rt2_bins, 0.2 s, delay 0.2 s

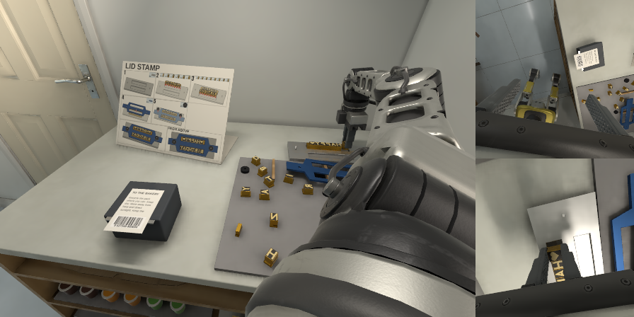R 147 -795 906, -9 -5 -99, -47 88 0, 21. L 402 -42 1276, 0 0 -100, 0 -100 0, 110. Base. Head -55 35. Camera 91 -72 1278, 47 -67 -58, -82 -58 0

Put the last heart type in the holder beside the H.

0 128 128 127 128 128 128 226 128 128 128 128 128 128 0 128 128 128 128 128
